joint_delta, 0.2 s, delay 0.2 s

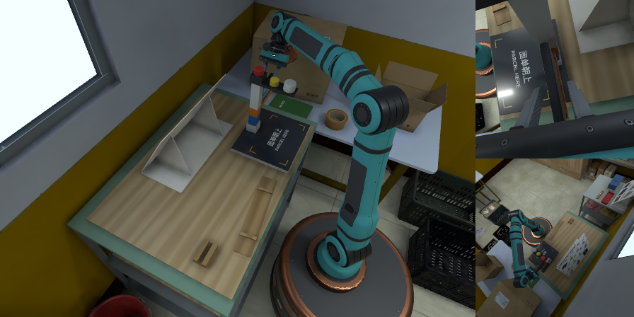R joints 42 12 85 23 102 51, 601 -371 216, 1 49 -87, 100 -2 0, 40. Base. Camera 297 618 959, 25 -58 -78, -90 -43 4

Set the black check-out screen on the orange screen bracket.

R515521392506587521500 B500500500
